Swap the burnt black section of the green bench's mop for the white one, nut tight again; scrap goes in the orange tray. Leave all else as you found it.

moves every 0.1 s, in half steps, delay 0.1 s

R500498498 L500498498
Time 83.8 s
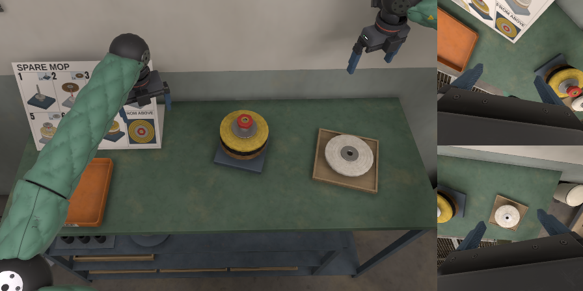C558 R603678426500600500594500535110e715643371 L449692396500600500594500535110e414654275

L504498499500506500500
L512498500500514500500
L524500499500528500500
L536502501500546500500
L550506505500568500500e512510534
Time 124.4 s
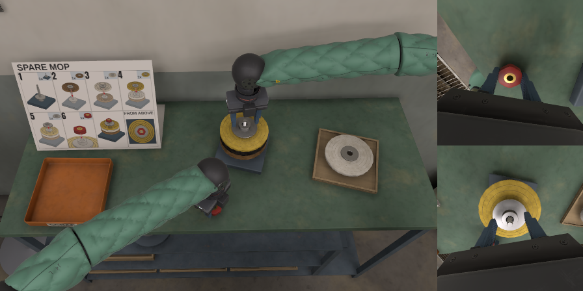C558 R518717405501600500599499515056e642640391 L494750350500600500557500582045e407664264

R503502496 L502504498
R502498498
hold
hold
R502496500500500500460 L502504498500500500521
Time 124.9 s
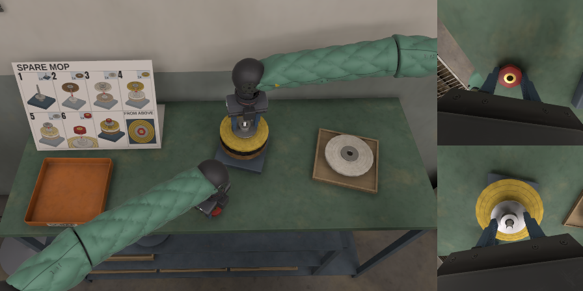C558 R518719404501600500599500515056e642640391 L494751350500600500557500582045e407664265

R502496498500500500460
R502496498500500502460
R502498498500500502463
hold
hold
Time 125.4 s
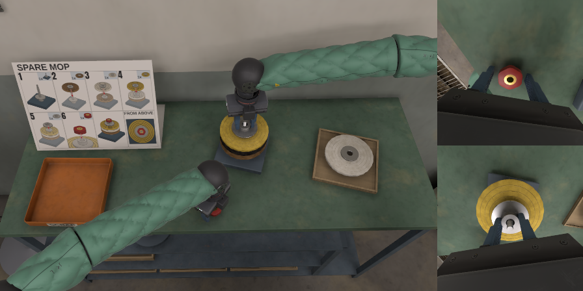C558 R518719405500600499599500515035e642641391 L494752350500600500557500582066e407665265

R504490499 L502488498
R504474499 L502472498
R504452499 L504446501500502500510e506478497
R504432499 L506414503500506500500e509466493
R515428506 L507392507500512500500e513462496
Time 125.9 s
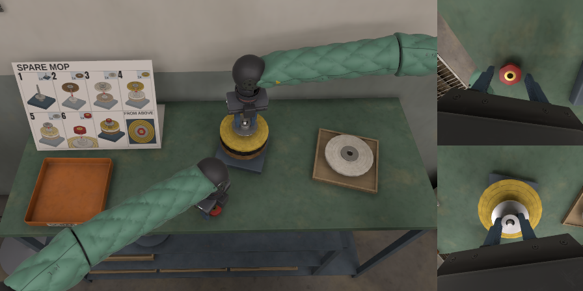C558 R518715405500600499599500515035e643639390 L494747350500600500558500582066e407662263

R537430523 L510388515500520500500e514464504
R563442545 L516390528498528502500e519462521
R581466557 L522398545498532502500e527464540
R590490563e560518504 L530412563500534500500e535466557
R594500565e560522506 L536428578500536500500
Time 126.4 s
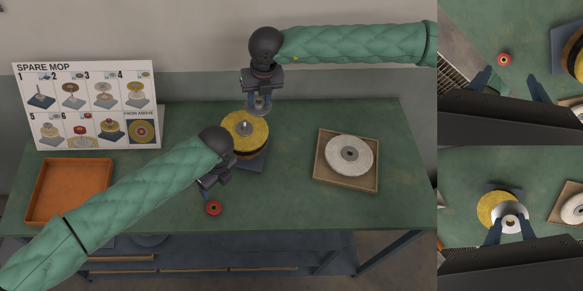C558 R529700413500600499599500515035e654636388 L497719356500600500573500568076e412651265

R592512563502500498500e559528508 L543446589500536500500
R587534558e555538511 L547466597500534500500
R574556550e545546514 L547482601502534500500
R563578543e534552517 L549492603502536500500
R548590531e522552519 L547498599502532500500
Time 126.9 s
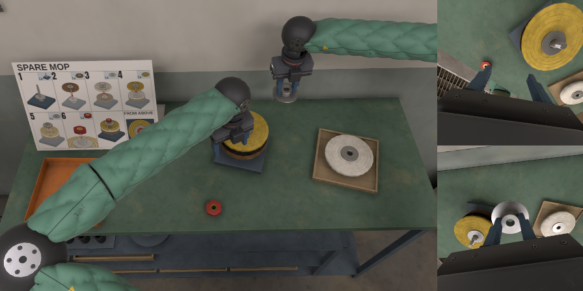C558 R551708429500600500599500515035e672642389 L507707380500600499591500542076e424644286

R534598521e511554522 L546502595502530500500
R523600511e501554522 L538502580502526500500
R513598506e493554523 L523504552502520500500
R506580501e487546520 L511502524502510500500
R501554496e486534516 L503498506
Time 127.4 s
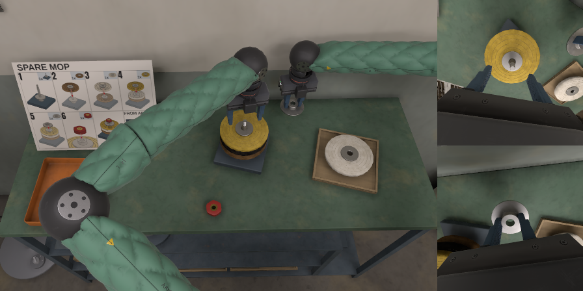C558 R560734436500600500599500515035e677654393 L517708403500600499598500517076e436646305

R498524498e486522512
Re486516510
R500498498 L498498498500500500500
R500496498
L500498498
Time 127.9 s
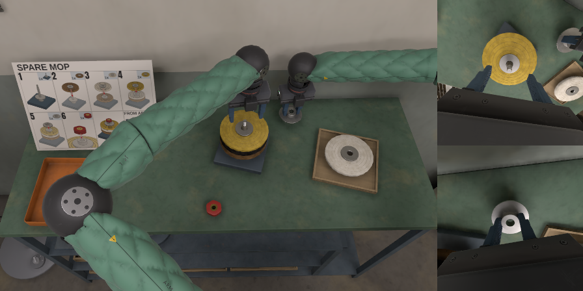C558 R560743436500600500599500515035e677658394 L518708404500600500599500516076e437646307

hold
hold
R497492495 L497496495
L497496494
hold
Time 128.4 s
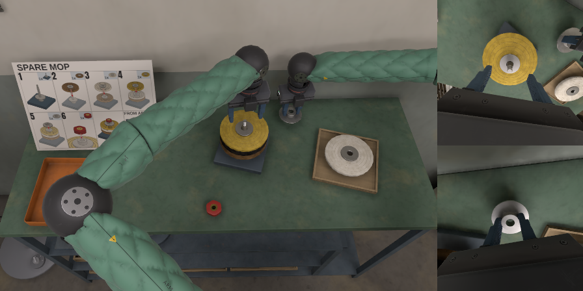C558 R560743435500600500599500515035e677658395 L518708404500600500599500516076e437646307

hold
L500498498
R500496498
R498504498 L500512500
R498512500 L500528502
R500524500 L500548502
R500532498e485520510 L498562500
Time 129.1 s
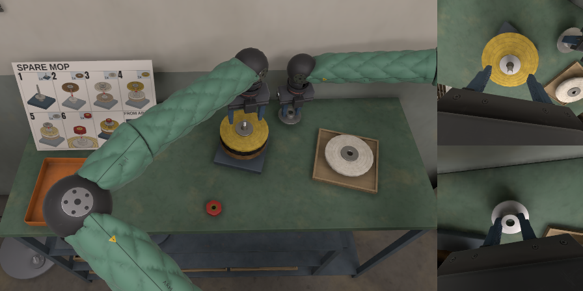C558 R559744435500600500599500515035e676659395 L518711404500600500599500516076e437647307

R500530498 L498556498
R498518498 L501536496
R501504496 L500512498
L501504496
hold
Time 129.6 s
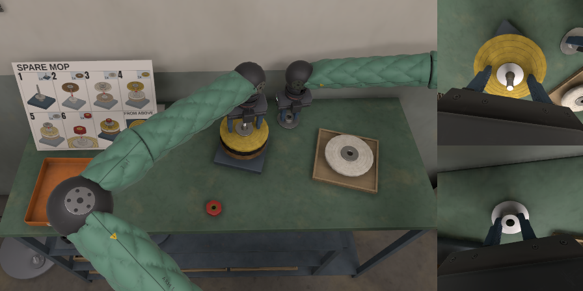C558 R559751436500600500599500515035e675661396 L517722405500600500599500516076e435653309

hold
R500500500500500500521 L500504498498500500460
L501504496500500500460e507506511
L501504496500500500460e507506511
R500500498 L500504498500500500460e505508511
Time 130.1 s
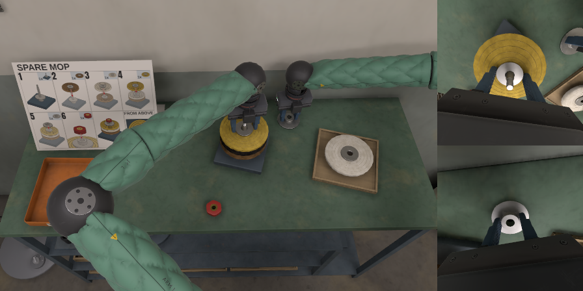C558 R560751435500600500599500515050e675661396 L518722404500600500599500516055e435652309

L500504498500500500490
L500504498500500500490
R500492498 L500500498500500500490
R500478498 L500486498
R501456496500500500520 L500466498
R503428492 L500442498
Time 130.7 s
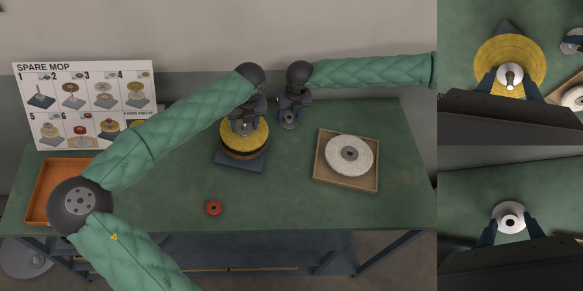C558 R560750436500600500599500515056e676661396 L517722405500600500599500516055e436652309

R512412484e508472487 L500430498e512480502
R531410468e525466479 L500428498e514476502
R545424452e544474476 L495428493e508480497
R558444441e558486474 L476428483e496486485
R566460432e566494473 L454438470e478492467
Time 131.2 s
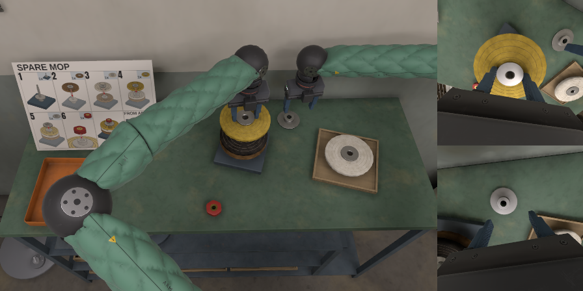C558 R565731430500600501599500515076e684652390 L517706404500600500599500516055e437645306

R570476429e571500471 L431460456e460504452
R573488425e571506471 L414480446e450516441
R571496425e571512469 L409492441e446524436
R573500423e571518467 L409500441e446526434
R575506423e571522467 L411510442e450530437
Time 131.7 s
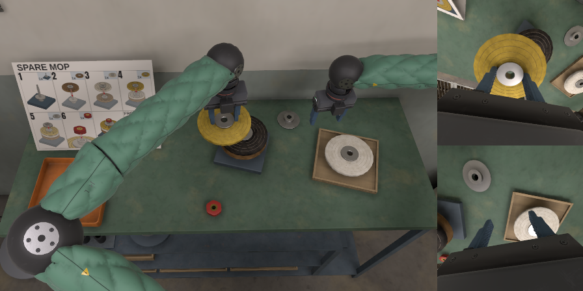C558 R584725412500600501599500515076e705651380 L500697393500600501599500516055e426645290

R572512427e569526467 L415526444e452538439
R565520434e561528470 L422546449e457544446
R554524447e545528478 L431564456e462548454
R531522468 L446578466e468548467
R512518485 L459588474e474548480
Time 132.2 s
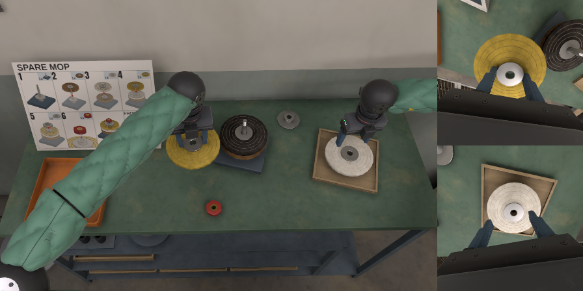C558 R601729394500600501599500515076e724657370 L479707379500600500599500516055e413655271

L470598480e481548491
L480598485e486546500
L489590490e491542509
L495574493500500500500e494534513
R502498498 L499548496e498522514
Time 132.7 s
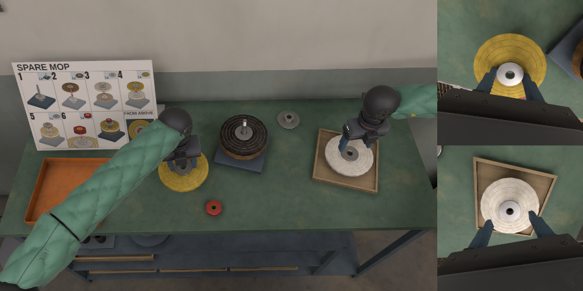C558 R603731393500600500599500515076e726658370 L471733375500600500599500516055e407666266

L501526496
hold
L502498498
hold
hold
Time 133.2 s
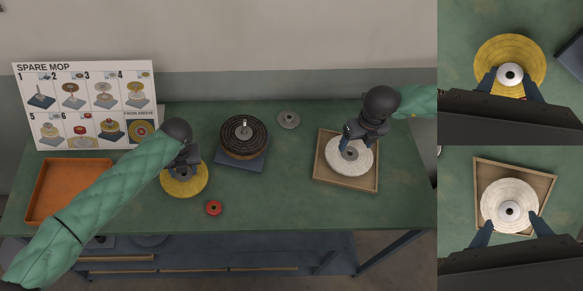C558 R603731393500600500599500515076e726658370 L471740375500600500599500516055e406669267

hold
hold
R502498498 L500496500
R502500498
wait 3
R500508500 L500506498
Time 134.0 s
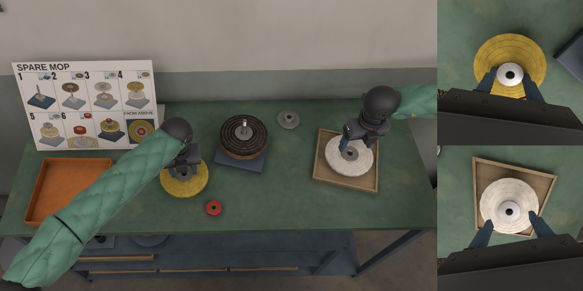C558 R603732393500600500599500515076e726658370 L471740375500600500599500516055e406669267

R497522504 L500516498
R497540504 L500528500
R500548500 L500534500
R500538498 L502528498
R500522498e488506511 L503514496
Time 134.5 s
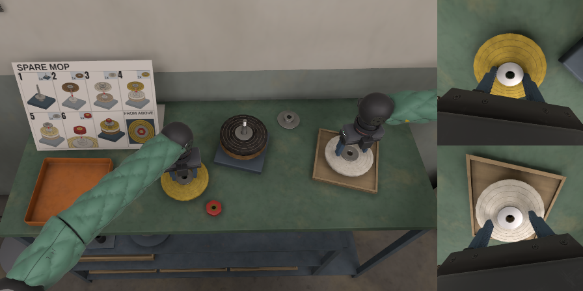C558 R603741394500600500599500515076e725661372 L471747375500600500599500516055e406672268

R500508498e491500507 L501502496
Re491502507 L500500498e504500513
Le504498513
hold
R501504496500500500460 L500502498500500500521
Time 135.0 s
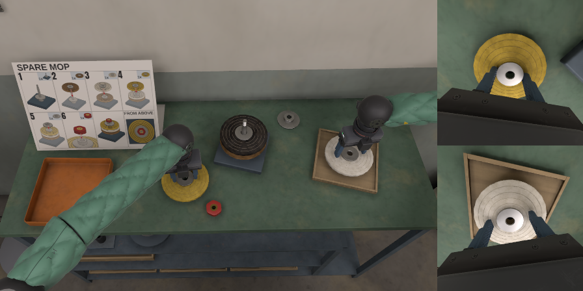C558 R603742394500600500599500515076e725662372 L471748375500600500599500516055e406672268

R501504496500500500460
R500504498500500500460
R502506500500500500490
R502506500500500500490
R502506500500500500490
R502502498 L500498498
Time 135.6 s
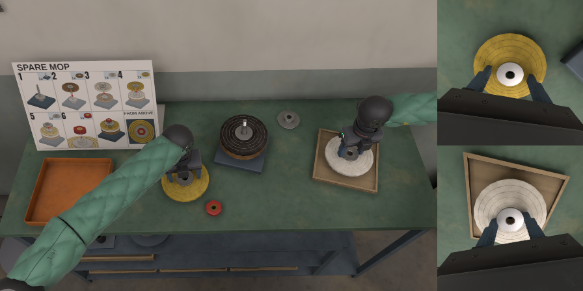C558 R603742394500600500599500515055e725662372 L471748375500600500599500516076e406672268

R502490500 L500486498
R500468500 L500466498
R500432498 L502432498
R501404496e495466489 L506406501e512464504
R496388497e491456489 L514392504e518456513
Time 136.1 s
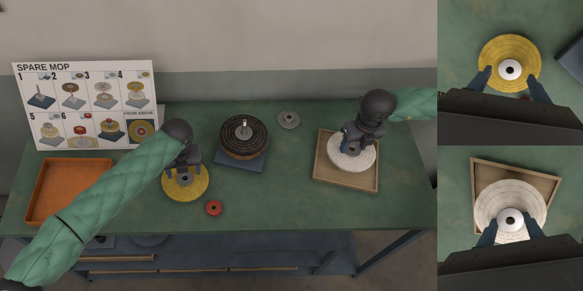C558 R603733394500600500599500515055e726660371 L471739375500600500599500516076e406670267

R492386499e485456492 L523392511e521456523
R483390504e476458499 L534400521e527458538
R475394507e465456503 L548412531e533458551
R454408514e446452515 L565426539e541458566
R435432517e428454529 L577444545e548464577
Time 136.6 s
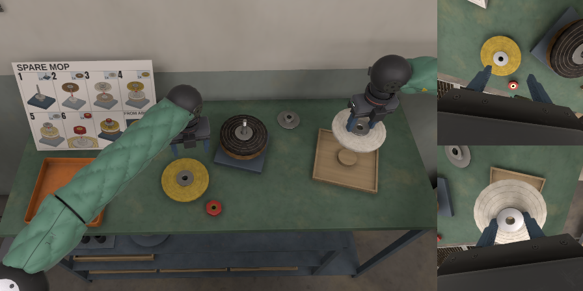C558 R598705395500600500599500515055e723648368 L480714381500600500599500516076e412658272

R422472522e416464539 L584462550e553470586
R422506522e415480543 L590478553e556476590
R448524513e441496534 L591492555e560484591
R477522503 L593496555e561490589
R496512497 L590498549e561494585
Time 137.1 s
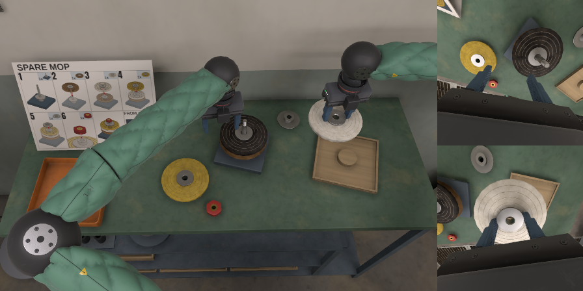C558 R581703400501600500599499515055e706640375 L502707395500600499599500516076e425649292

L581498543e558498577
L554502532e543504556
L532504518
hold
L502498498
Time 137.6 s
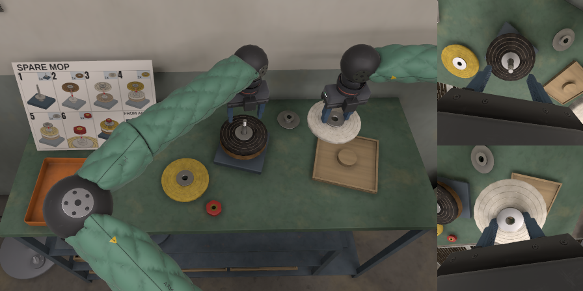C558 R581704400500600500599500516055e705641375 L518708404500600500599500516076e437647306

hold
hold
L500512500
L498528502
L498550500
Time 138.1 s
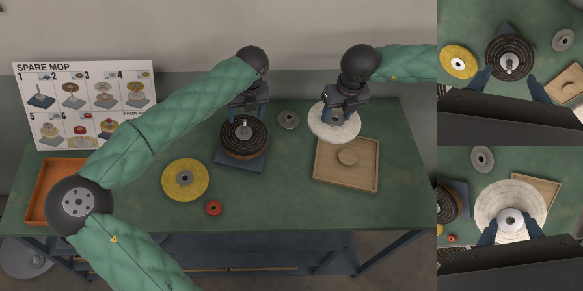C558 R581704400500600500599500515055e705641375 L518710405500600500599500516076e437647307

R498496498 L498562498e498532518
L499568496e499534520
L499562496e500532518
L500544498
L498524498
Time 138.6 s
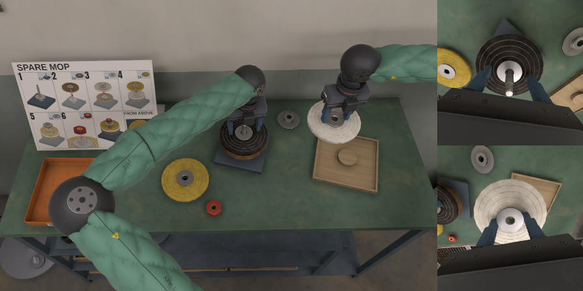C558 R581704400500600500599500515055e705641375 L518726405500600500599500516076e435653310

L498510498
hold
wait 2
L498502498500500500460
L498502498500500500460
L498502498500500500460
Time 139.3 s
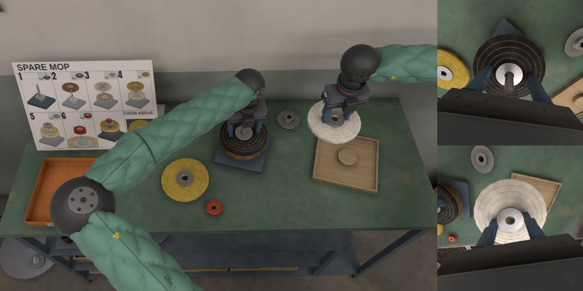C558 R581704400500600500599500515055e705641375 L518728405500600500599500516076e435655310

L498502498500500500460
L499502496500500500490
L501502496500500500490
L501494496500500500490
L500478498
R498492498 L500456498
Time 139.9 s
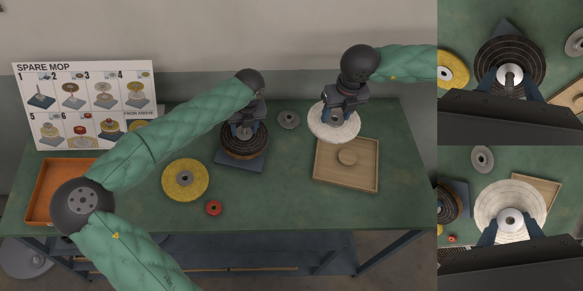C558 R581704400500600500599500515055e705641375 L518728405500600500599500516055e435655310

R496484497 L501434496
R484478496 L501426496e510474497
R466474497 L498426498e512472498
R447476501 L498424498
R435480503 L498426498
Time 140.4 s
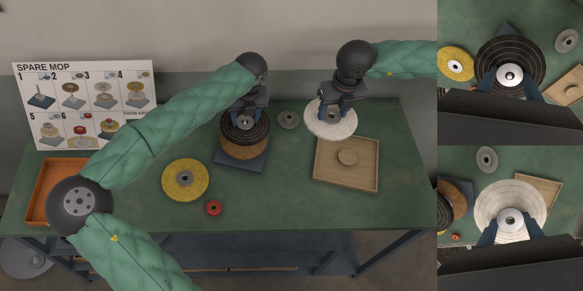C558 R577700400500600500599500515055e702639376 L518712405500600500599500516055e436649308

R427484504e422484526 L479430493
R425488504e420484525 L448438483
R425490502e418488525 L417454473
R425492502e420494523 L401474468
R425494502e418498523 L394490465e453522447
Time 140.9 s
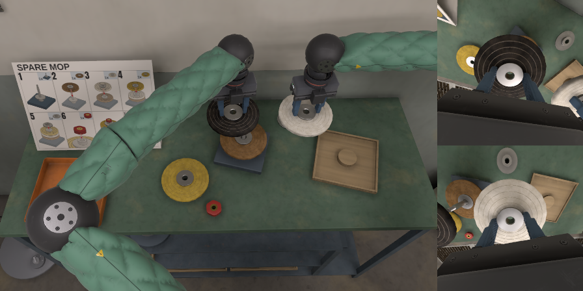C558 R558698402500600500599500515055e684633381 L505698401500600500599500516055e432644300

R427496504e418500521 L393496467e455524447
R427496504e418500521 L395496468e457524448
R429496504e417504519 L397496468e460526450
R427496504e415504517 L395494468e462528450
R429498504e417508515 L397496468e466528453
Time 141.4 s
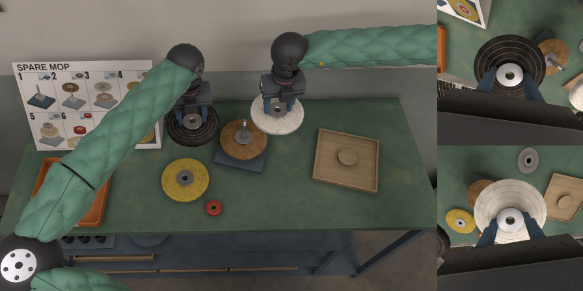C558 R538697403500600500599500515055e665631384 L477697393500600500599499516055e419649282

R431502505e419510515 L397496468e470526454
R433506503e419516513 L399496468e472526456
R441512504e427518514 L399494468e473528458
R457516502e442520512 L397494468e477526461
R476518501e458520512 L395494468e479526461
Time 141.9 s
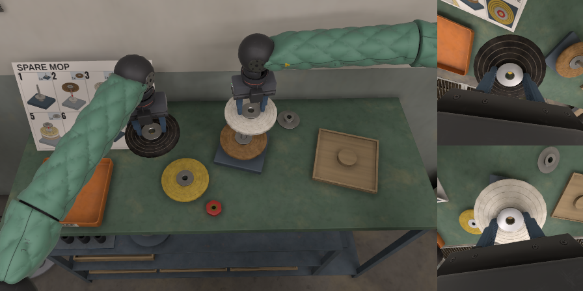C558 R520700404500600500599500515055e646631386 L449697385500600500599500516055e411656266

R492512499e474518511 L399494468e481526465
R500506500e483514508 L397494468e482524467
R502500498 L397496468e486522470
L397498468e487522474
L397502470e489522476
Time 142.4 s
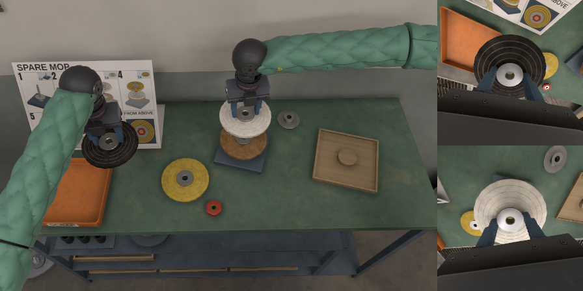C558 R517703404500600500599500515055e643633387 L422697376501600500599499516055e405661253

L401510470e490522483
L403520471e490526485
L409534472e490528486
L415554472e489534488
L428570478e491534495
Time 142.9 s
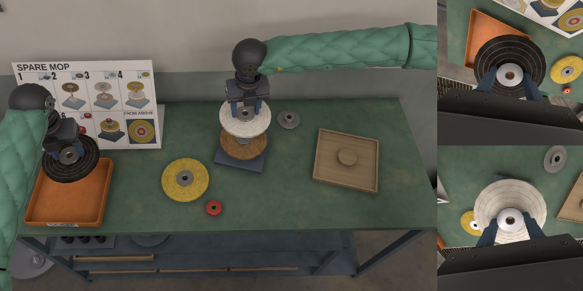C558 R517703404500600500599500515055e643633387 L395704368501600500599499516055e402668244

L446582483e491538495
L463590487e492536501
L479588491e493534505
L491572495e496524512
L499548496
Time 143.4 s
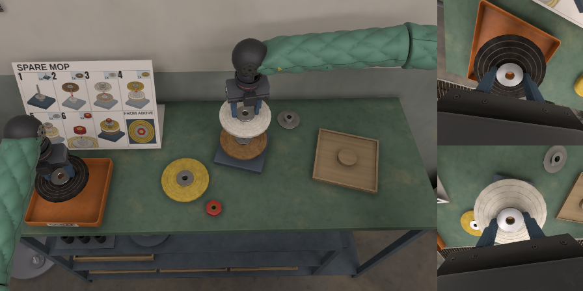C558 R517703404500600500599500515055e643633387 L383728365500600500599500516055e399677239

L502518498
hold
hold
L504496499
hold
hold
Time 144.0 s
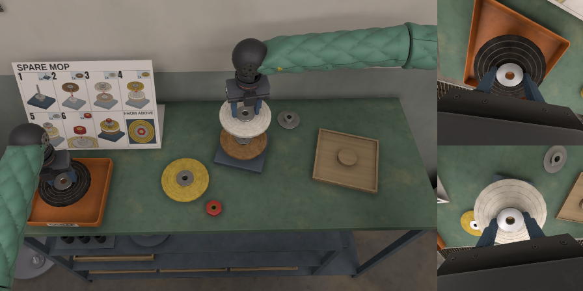C558 R517703404500600500599500515055e643633387 L383733365500600500599500516055e399679238

hold
R504496499 L504492501
hold
L504494499
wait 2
R504506499 L502498500
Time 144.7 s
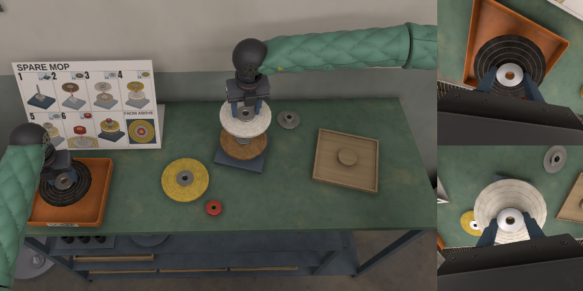C558 R517703404500600500599500515055e643633387 L384733365500600500599500516055e399679238

R504518499 L502504500
R504524501 L502514502
R502526500 L502524502
R502526498 L502530500
R502530498 L502532498
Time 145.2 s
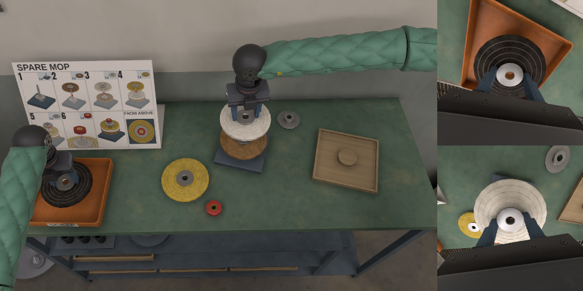C558 R517708405500600500599500516055e643635388 L383736366500600500599500516055e399680239

R502542498e482526514 L503532496
R504556499e480530515 L502528498
R504562499e479534517 L502522498
R502558498e479534517 L502516498
R502544498e480530513 L502510498
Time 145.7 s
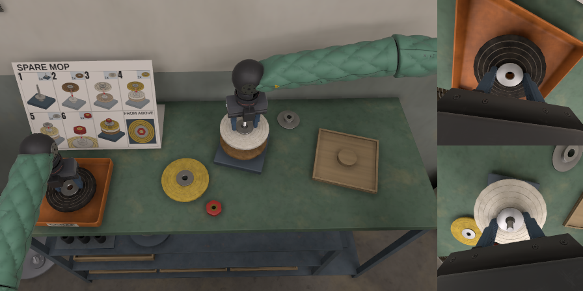C558 R517721405500600500599500515055e642640391 L383745365500600500599500516055e398683239

R502524498e483522510 L502504498
R504508499
hold
R502500498
hold
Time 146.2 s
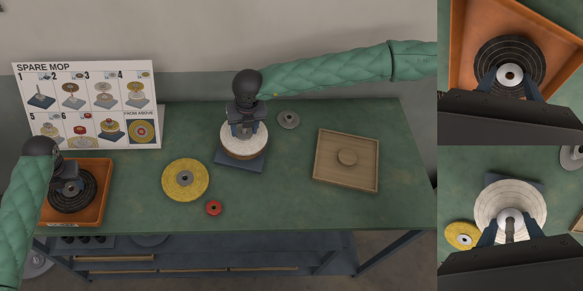C558 R518728404500600500599500515055e641643392 L383747365500600500599500516055e398683239

R502500498500500500521 L502500498500500500521
hold
hold
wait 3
R502498498 L502496498
R502484498 L502484498
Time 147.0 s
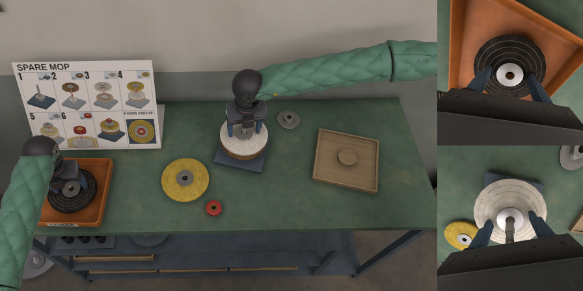C558 R518728404500600500599500516076e641643392 L383747365500600500599500516076e398683239

R502462498 L506464499
R502430498500500500500 L526438502e504480513
R506410499500500500480 L552424503e506474517
R514404504 L580436507e506478519
R524408515 L602460508e506482527
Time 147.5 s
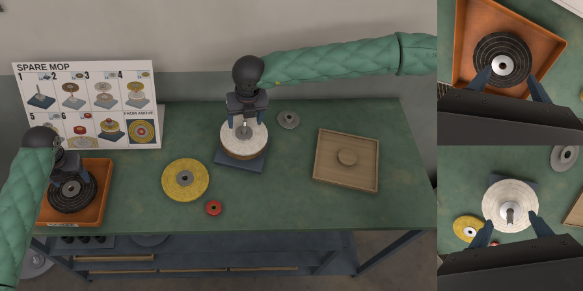C558 R518714404500600500599500516076e643638390 L390735366500600500599500516076e399680239

R551432537e531490494 L612478511e506486529
R579462555e552506501 L615486512e506488533
R592486565e562518506 L614490511e507488535
R596496567e564524507 L616494510e509488542
R594508563e557528508 L612496509e508490543
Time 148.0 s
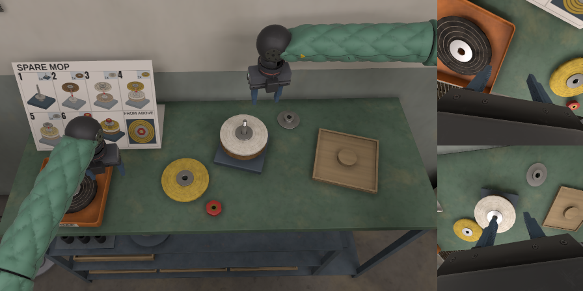C558 R534702417500600500599500516056e656635388 L419731369499600500599501516076e400675243

R592524563e555534509 L614496507e510488548
R581548555e546544514 L616498510e513486554
R570568548e536548517 L614500509e514486558
R554588536e522552519 L612504509e516486561
R541600526e513554522 L612506509e519486565
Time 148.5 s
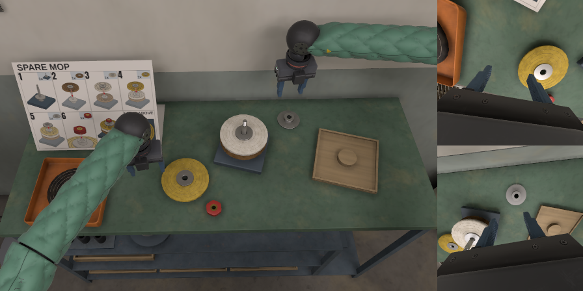C558 R555714432500600500599500516056e673643389 L448732372500600500599500516076e402671253

R524602515e501554524 L606512508e521492567
R515592508e493548523 L592518506e520494563
R508568501e487538518 L562522504
R504538499e488526513 L532518502
R502516498e489516509 L512510498
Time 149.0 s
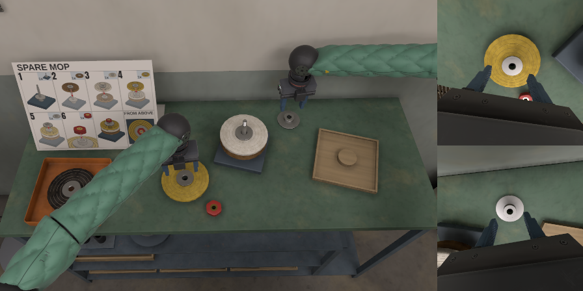C558 R560737436500600500599500516056e677654393 L470737375500600500599500516076e406668266

hold
hold
hold
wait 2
R500510498 L502508500
R500526498 L504522503
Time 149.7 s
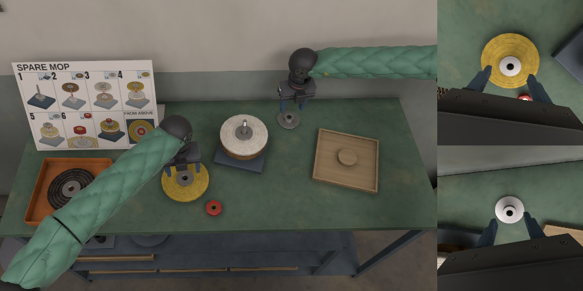C558 R560739436500600500599500515056e677655393 L471738375500600500599500516076e406669267

R502544498 L504538503
R502550498 L502546500
R502542498 L502538498
R502524498 L502522498
L502508498
